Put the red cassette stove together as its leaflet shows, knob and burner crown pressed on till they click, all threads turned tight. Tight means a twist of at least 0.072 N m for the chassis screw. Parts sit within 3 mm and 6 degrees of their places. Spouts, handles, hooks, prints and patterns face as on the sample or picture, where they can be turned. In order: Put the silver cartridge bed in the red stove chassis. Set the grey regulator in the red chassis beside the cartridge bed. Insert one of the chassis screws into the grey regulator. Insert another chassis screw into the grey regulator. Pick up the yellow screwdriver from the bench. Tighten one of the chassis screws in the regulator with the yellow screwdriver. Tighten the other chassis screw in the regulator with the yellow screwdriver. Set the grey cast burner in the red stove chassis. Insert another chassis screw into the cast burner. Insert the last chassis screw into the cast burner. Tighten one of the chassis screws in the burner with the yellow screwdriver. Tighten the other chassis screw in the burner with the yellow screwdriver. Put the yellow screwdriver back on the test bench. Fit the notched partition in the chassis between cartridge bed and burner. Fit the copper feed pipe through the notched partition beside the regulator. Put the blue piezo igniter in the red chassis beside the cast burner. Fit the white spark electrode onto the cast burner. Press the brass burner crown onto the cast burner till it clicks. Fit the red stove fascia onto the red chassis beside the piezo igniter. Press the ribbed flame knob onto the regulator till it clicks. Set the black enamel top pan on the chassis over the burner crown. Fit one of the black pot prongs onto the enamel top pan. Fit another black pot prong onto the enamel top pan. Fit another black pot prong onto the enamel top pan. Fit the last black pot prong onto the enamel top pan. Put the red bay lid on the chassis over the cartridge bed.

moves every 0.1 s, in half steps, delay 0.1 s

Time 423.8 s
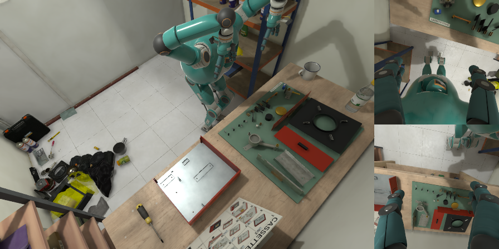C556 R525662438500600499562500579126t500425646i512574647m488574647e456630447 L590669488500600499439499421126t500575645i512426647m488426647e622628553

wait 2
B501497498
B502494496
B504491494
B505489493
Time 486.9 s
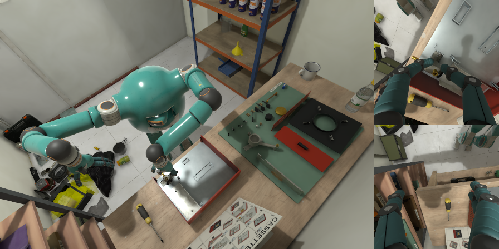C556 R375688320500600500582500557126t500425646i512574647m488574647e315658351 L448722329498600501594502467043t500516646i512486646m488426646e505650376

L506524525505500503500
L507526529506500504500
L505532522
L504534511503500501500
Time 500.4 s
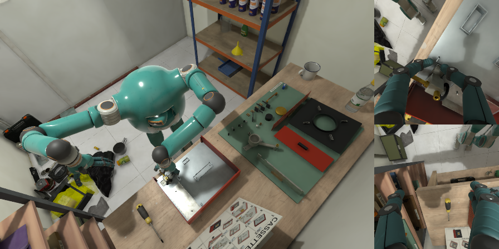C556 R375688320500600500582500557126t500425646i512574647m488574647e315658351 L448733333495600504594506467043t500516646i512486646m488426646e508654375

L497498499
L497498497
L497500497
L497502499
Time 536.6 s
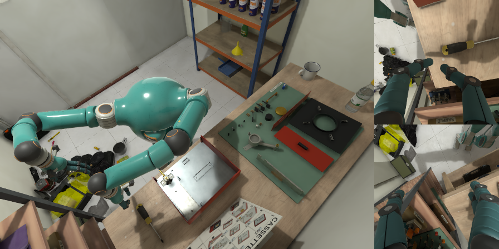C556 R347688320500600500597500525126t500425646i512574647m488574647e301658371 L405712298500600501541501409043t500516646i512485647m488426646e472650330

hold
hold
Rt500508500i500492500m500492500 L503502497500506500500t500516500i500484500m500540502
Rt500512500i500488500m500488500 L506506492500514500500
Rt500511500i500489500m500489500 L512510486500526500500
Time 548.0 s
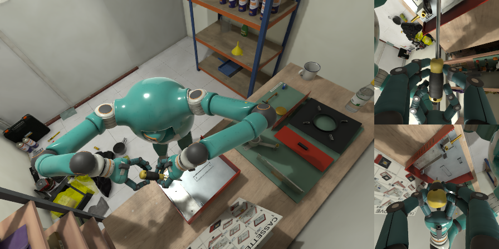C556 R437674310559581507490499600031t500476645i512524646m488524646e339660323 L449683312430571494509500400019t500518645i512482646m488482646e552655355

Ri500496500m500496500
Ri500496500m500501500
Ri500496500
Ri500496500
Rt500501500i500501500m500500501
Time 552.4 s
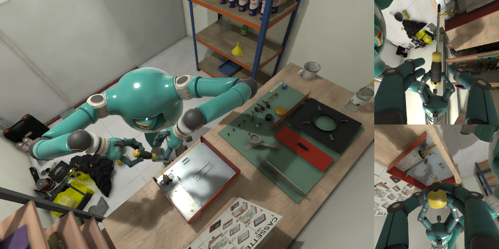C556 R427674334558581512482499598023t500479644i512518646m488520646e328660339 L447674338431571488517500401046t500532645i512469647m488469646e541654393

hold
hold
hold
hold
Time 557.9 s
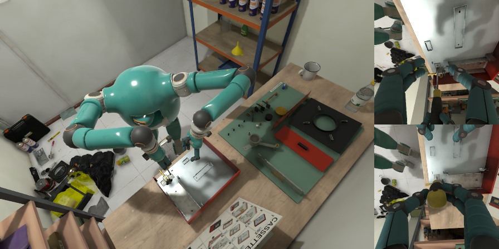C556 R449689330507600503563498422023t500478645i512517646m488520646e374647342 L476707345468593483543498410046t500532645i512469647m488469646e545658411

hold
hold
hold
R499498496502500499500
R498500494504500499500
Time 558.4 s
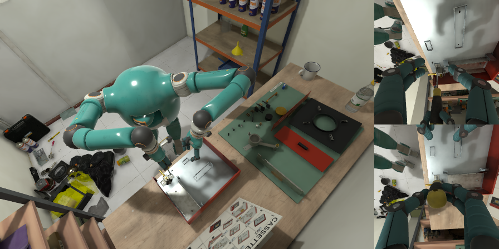C556 R448690330507600504563498422023t500478645i512517646m488520646e374648342 L476707345468593483543498410046t500532645i512469647m488469646e545658411

R498504494
R499506498
R500508500500506500500
R500508500500514500500
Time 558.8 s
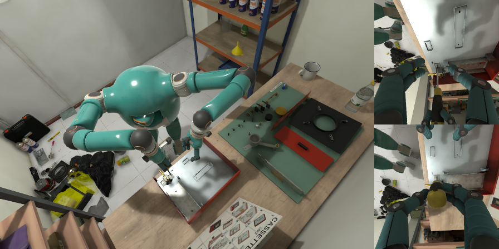C556 R448691329508600505561499421023t500478645i512517646m488520646e373649342 L476707345468593483543498410046t500532645i512469647m488469646e545658411

R500504500500524500500
R501502502500540500500
R501502502500572500500e490476509
R501502502498600501500t500528487i500476489m500477491
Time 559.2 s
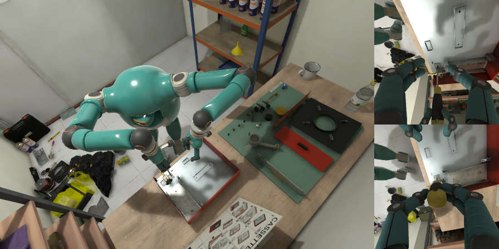C556 R448692329509600503540499408023t500478645i512517646m488520646e373648342 L476707345468593483543498410046t500532645i512469647m488469646e545658411

R501502502498612501500t500532484i500473487m500474489
R500502500498616501500t500535481i500470485m500472487
R500500500498614501500t500536480i500469484m500470486e507468521
R503500501497616499500
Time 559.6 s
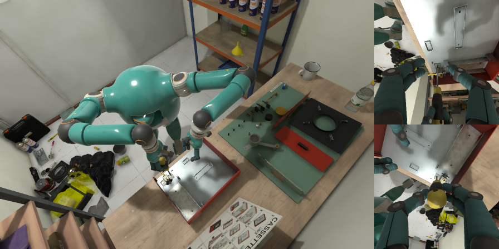C556 R448692329507600494449499414022t500479644i512517646m488520646e372640346 L476707345468593483543498410046t500532645i512469647m488469646e545658411

R503500501499616498500
R502500499500616500500e523474524
R502502499498616501500
R502502499498616501500
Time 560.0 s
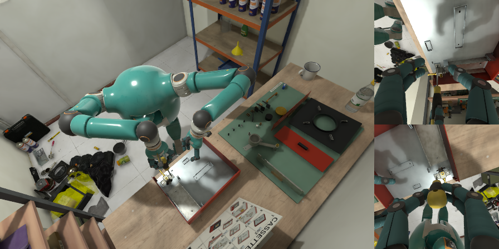C556 R449692329500600491401499484022t500479644i512517646m488520646e377634351 L476707345468593483543498410046t500532645i512469647m488469646e545658411

R502502499498616501500
R501502497498614501500e531484526
R499502498498614501500
R499502498498616501500
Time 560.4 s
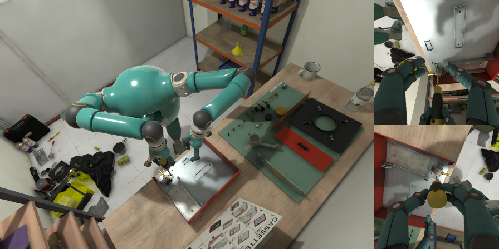C556 R449692329493600494424499565022t500479644i512517646m488520646e383631356 L476707345468593483543498410046t500532645i512469647m488469646e545658411

R499502498498616501500
R499502498498614501500
R499502498498614501500e516494516
R498502501498614501500
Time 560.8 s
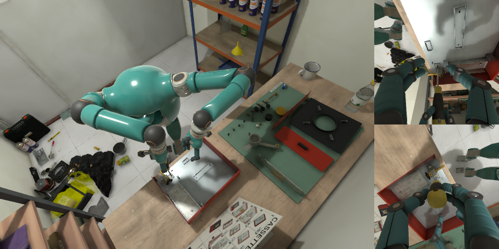C556 R449692329491600501501499600022t500479644i512517646m488520646e388630359 L476707345468593483543498410046t500532645i512469647m488469646e545658411

R498502501498616501500
R499502498497608499500e496498499
R499502498499566498500
R497502499500524500500
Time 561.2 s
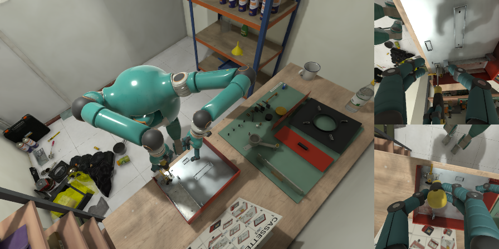C556 R449692329494600507567499574022t500479644i512517646m488520646e388629360 L476707345468593483543498410046t500532645i512469647m488469646e545658411

hold
hold
R500498500500490500500
R500494500502482499500
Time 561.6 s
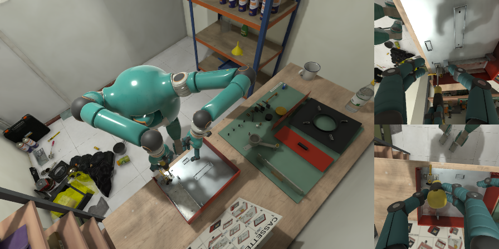C556 R449692329494600507567499574022t500479644i512517646m488520646e388629360 L476707345468593483543498410046t500532645i512469647m488469646e545658411

R500490500502480499500t500534482i500471485m500472487
R500490500500476500500t500529487i500475488m500476490
R503494501500444500500t500525489i500477490m500479492
R503498501500410500500
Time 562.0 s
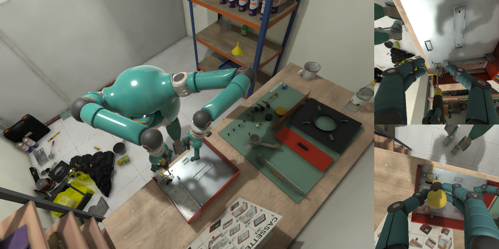C556 R449690329492600505545499589023t500478644i512517646m488520646e388630359 L476707345468593483543498410046t500532645i512469647m488469646e545658411

R502498499502396499500t500528488i500476489m500477491
R501498502502394499500t500531485i500473487m500474489
R501500502502392499500t500535481i500470485m500472487
R501498502500392500500t500536480i500469484m500470486e484502490
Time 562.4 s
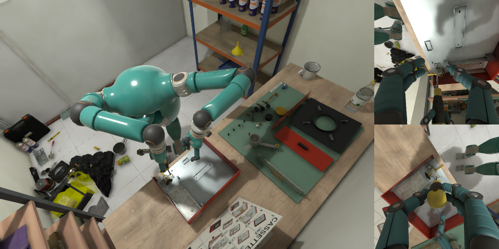C556 R449690329491600498467499594022t500478645i512517646m488520646e385632356 L476707345468593483543498410046t500532645i512469647m488469646e545658411

R501498502500394500500
R501500502503394501500
R500500500503392501500
R498500501502392499500e474508483
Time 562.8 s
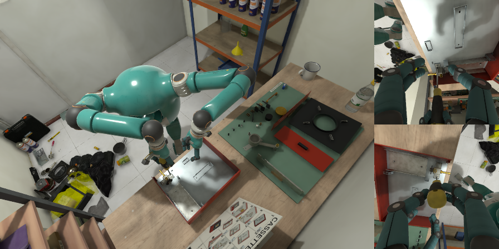C556 R449690329494600493414499550022t500479644i512517646m488520646e382633354 L476707345468593483543498410046t500532645i512469647m488469646e545658411

R499500503502394499500
R499498503502394499500
R498498501502392499500
R498500501502392499500e477520480
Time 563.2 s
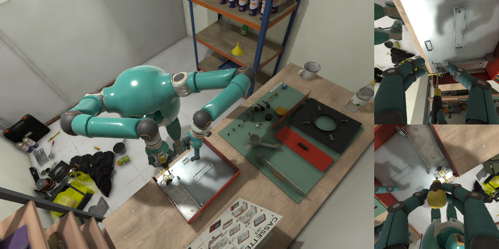C556 R449690329503600491408499462022t500479644i512517646m488520646e375637349 L476707345468593483543498410046t500532645i512469647m488469646e545658411

R498500501502392499500
R500500500500392500500
R499500498500392500500
R497500499502392499500e493526484
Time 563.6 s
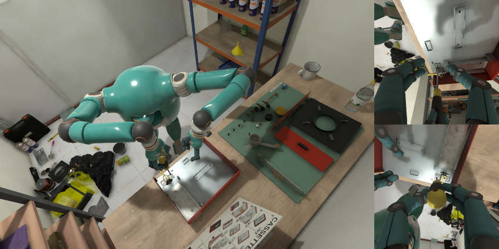C556 R449690329508600495465499406022t500479644i512517646m488520646e372643344 L476707345468593483543498410046t500532645i512469647m488469646e545658411

R497500499502394499500
R499500498500394500500
R501500497500392500500
R500500500503392501500
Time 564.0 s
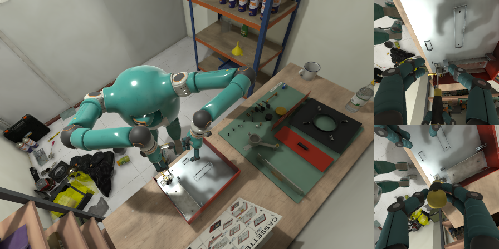C556 R448690329509600503543499410022t500479644i512517646m488520646e373649342 L476707345468593483543498410046t500532645i512469647m488469646e545658411

R500500500503392501500e522518497
R502500499500400500500
R500500500500438500500
R500500500500478500500
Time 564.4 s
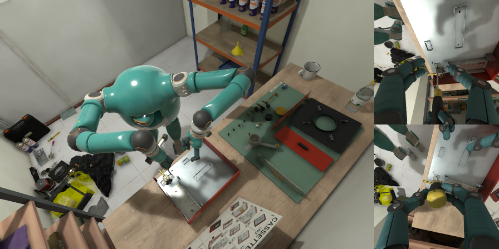C556 R448690329505600508590499456022t500479644i512517646m488520646e376652341 L476707345468593483543498410046t500532645i512469647m488469646e545658411

Rt500534482i500471485m500472487
Rt500529486i500475488m500477490
R500500500500500500500t500526489i500478490m500479492
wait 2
R498500501
R498500501498500501500
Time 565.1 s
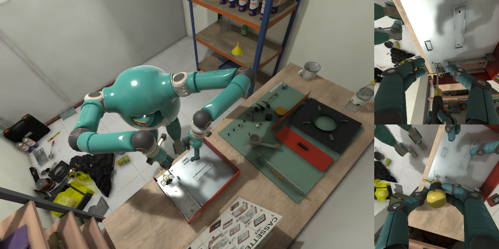C556 R448690329505600508591499458023t500478645i512517646m488520646e376652341 L476707345468593483543498410046t500532645i512469647m488469646e545658411

hold
R500500500
R500504500
R500508500
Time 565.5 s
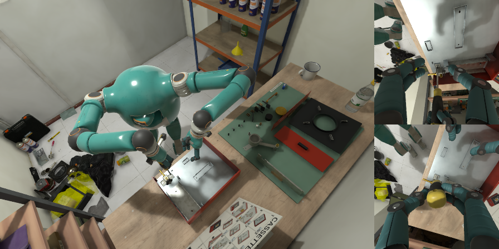C556 R448690329504600507591499458023t500478645i512517646m488520646e376652341 L476707345468593483543498410046t500532645i512469647m488469646e545658411

R500508500500506500500
R500506500500514500500
R500504500500526500500
R500502500500540500500
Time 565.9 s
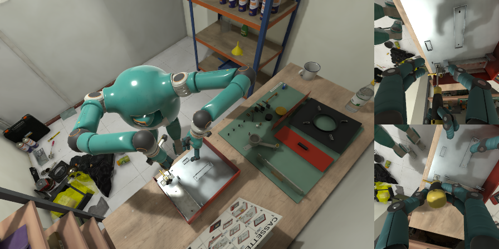C556 R448692329505600507586499448023t500478645i512517646m488520646e376652341 L476707345468593483543498410046t500532645i512469647m488469646e545658411

R500502500498572501500t500528487i500476489m500478491e487482504
R500500500498600501500t500526489i500478490m500479492
R501500502497612499500t500528487i500476489m500478491
R503500501497616499500t500532484i500473487m500475489
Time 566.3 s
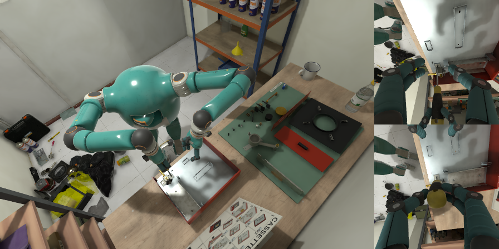C556 R448692329508600501535499406023t500478645i512517646m488520646e373648342 L476707345468593483543498410046t500532645i512469647m488469646e545658411

R502500499500616500500t500535481i500471485m500472487e498472513
R502500499500616500500t500537480i500469484m500471486
R500500500498616501500t500536480
R500502500498616501500e511470520
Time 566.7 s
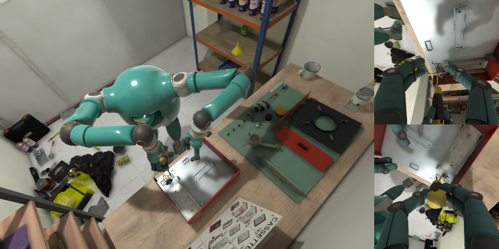C556 R449692329506600495450499413022t500479645i512517646m488520646e373643345 L476707345468593483543498410046t500532645i512469647m488469646e545658411

R502502499498616501500
R501502497498616501500
R501502497498616501500
R499502498498616501500e522478522
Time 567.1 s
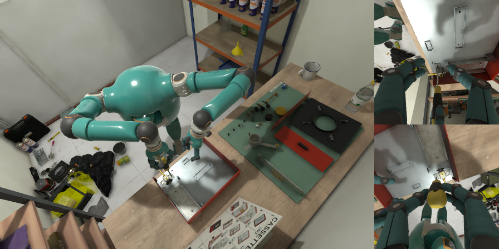C556 R449692329500600492401499483022t500479644i512517646m488520646e377637349 L476707345468593483543498410046t500532645i512469647m488469646e545658411

R500502500498616501500
R499502498498616501500
R497502499498616501500
R497502499498616501500e521486520
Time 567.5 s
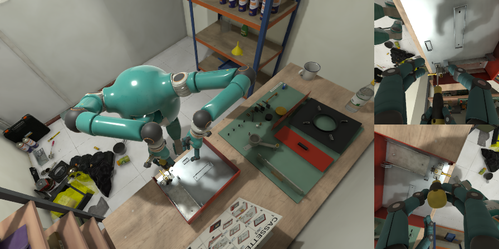C556 R448692328494600494417499556022t500479644i512517646m488520646e381634352 L476707345468593483543498410046t500532645i512469647m488469646e545658411

R497502499498616501500
R500502500498616501500
R498502501498616501500
R497502499498616501500
